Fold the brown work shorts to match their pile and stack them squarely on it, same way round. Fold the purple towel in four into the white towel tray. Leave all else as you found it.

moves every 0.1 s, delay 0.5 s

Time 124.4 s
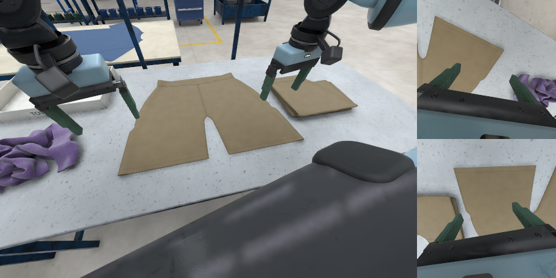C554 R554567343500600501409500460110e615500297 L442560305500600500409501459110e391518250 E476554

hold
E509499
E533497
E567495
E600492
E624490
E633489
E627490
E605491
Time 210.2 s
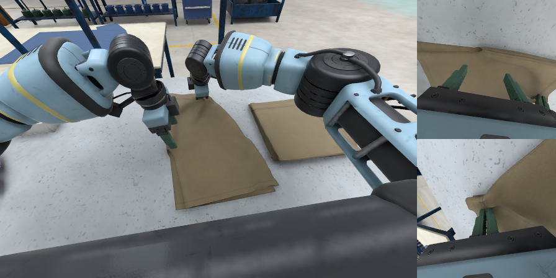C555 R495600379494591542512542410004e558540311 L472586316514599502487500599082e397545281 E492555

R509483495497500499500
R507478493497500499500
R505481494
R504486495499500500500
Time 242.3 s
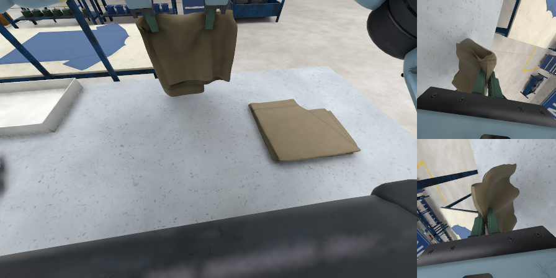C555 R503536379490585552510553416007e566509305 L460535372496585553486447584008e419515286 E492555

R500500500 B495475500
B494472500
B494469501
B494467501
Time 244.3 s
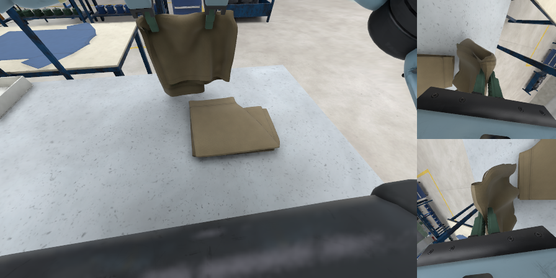C555 R502536379490585552510553416007e566509305 L460535372496585553486447584008e419515286 E492555

B496479500
B497482500
B497485501
B498489501
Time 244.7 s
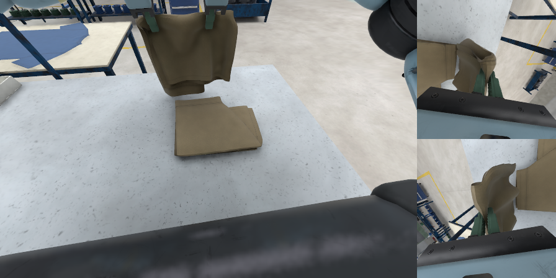C555 R502536379490585552510553416007e566509305 L460535372496585553486447584008e419515286 E492555

B498492500
hold
hold
hold
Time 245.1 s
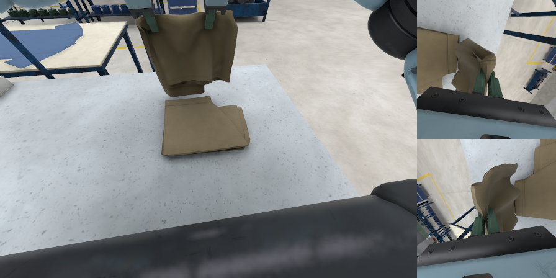C555 R502536379490585552510553416007e566509305 L460535372495585553486447584008e419515286 E492555

hold
hold
hold
hold
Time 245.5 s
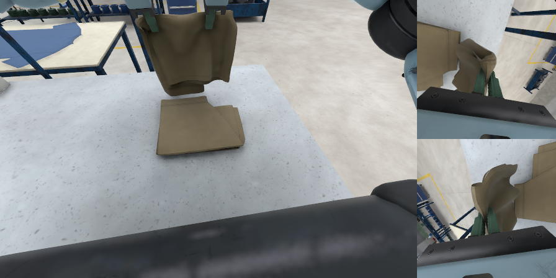C555 R502536379490585552510553416007e566509305 L460535372495585553486447584008e418515286 E492555

hold
hold
hold
hold
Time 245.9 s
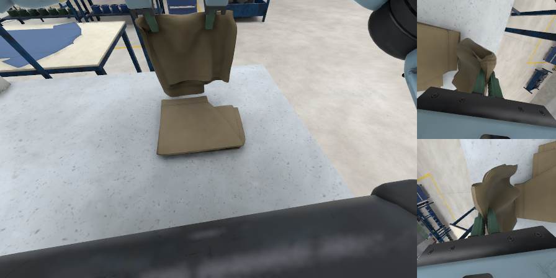C555 R503536379490585552510553416007e566509305 L460535372496585553486447584008e419515286 E492555

hold
hold
hold
hold
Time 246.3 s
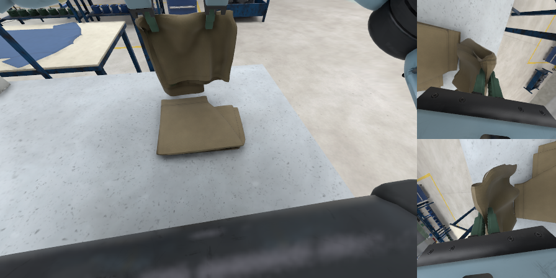C555 R503536379490585552510553416007e566509305 L460535372496585553486447584008e419515286 E492555

hold
hold
hold
R501502496501500500500 L501502496501500500500
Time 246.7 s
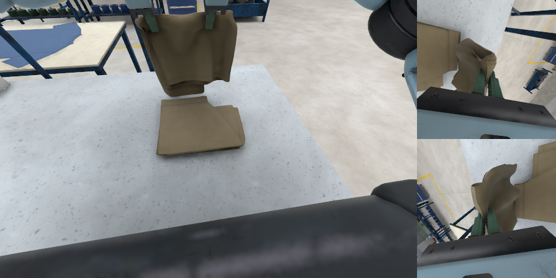C555 R502536379490585552510553416007e566509305 L460535372496585553486447584008e419515286 E492555

R502504492502500500500 L501505492
R503507487502500500500 L501508487502500500500
R504509485503501501500 L502509484503501500500
R504511484503501501500 L503511484503501501500
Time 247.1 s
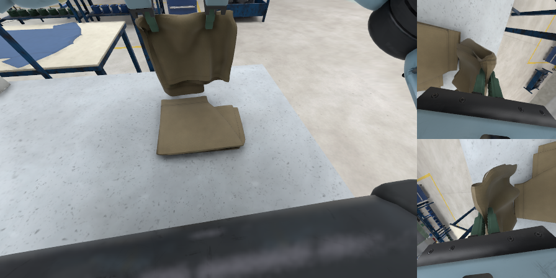C555 R503536379490585552510553416007e566509305 L460535372496585553486447584008e419515286 E492555

R503511484503500500500 L503512485502500501500
R503511485503500500500 L502512485502500500500
R503512486 L501512485502500500500
R502513486502500501500 L501513485503500500500
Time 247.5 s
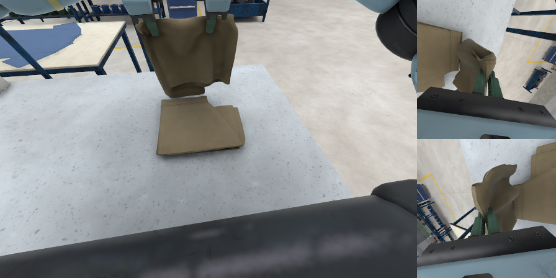C555 R503538375490584554510555417007e570509305 L461537369496584554486446583008e415516285 E492555

R502513486503500501500e511501498 L502514485
R502514486503500500500 L502514486502500500500
R502513486503500500500 L502514486502500500500e490504496
R502513486 L501514486502500500500
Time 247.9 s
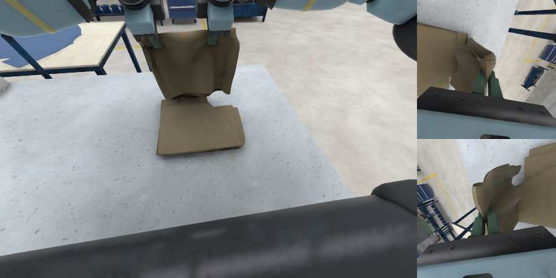C555 R504543369490581557509558419007e577511304 L462542363495582558488442581008e408519284 E492555

R502513487502500501500 L501514486503500501500
R503514487503501501500 L501514486
R503514486503500500500 L502514486502500500500
R502514486503500500500 L502514486503500500500
